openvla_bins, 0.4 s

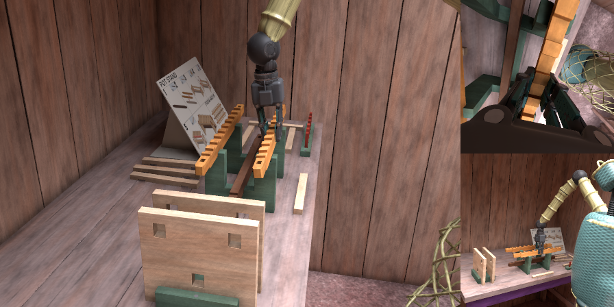R 116 -57 1226, 13 92 36, 97 -4 -25, 22. Base. Camera 621, 0 -92 -40

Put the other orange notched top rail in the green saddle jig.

131 133 130 132 119 152 0 128 128 128
